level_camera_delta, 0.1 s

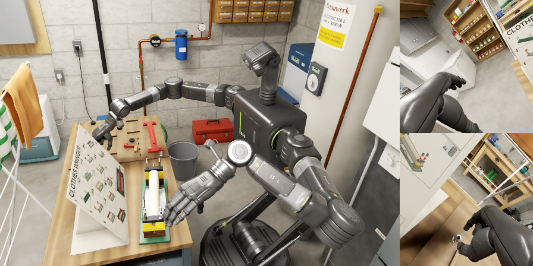R -435 820 1122, 0 100 0, -92 1 -38, 15, tips 15 26 124, 15 68 126, 6 43 74, -10 40 66, -21 39 59. L -25 609 547, -29 94 -19, 78 34 52, 96, tips 15 12 123, 21 -106 124, 4 -106 125, -13 -107 122, -28 -104 102. Base. Camera 881, 2 54 84, 100 -3 0

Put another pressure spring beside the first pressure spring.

R499521500499500500496t500503501i500495500m500500500r500500500l500500499 L500500500500500500500 B500500500
